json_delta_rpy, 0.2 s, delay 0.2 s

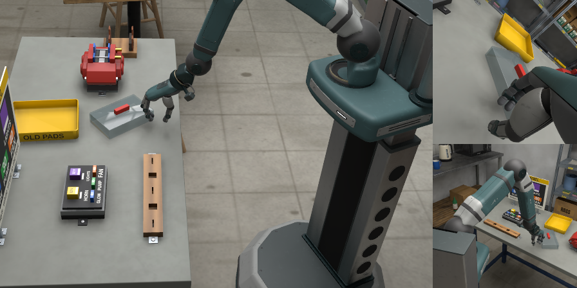R 506 -299 39, 0 0 -100, 81 -58 0, 29, tips 15 25 124, 21 68 125, 4 69 125. Base. Camera 1096 1080 1206, -39 -66 -64, -89 45 7

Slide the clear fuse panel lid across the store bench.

{"arm": {"position": {"x": -0.9, "y": -18.6, "z": 0.0}, "rotation": {"roll": 0.1, "pitch": -0.1, "yaw": -1.5}}}
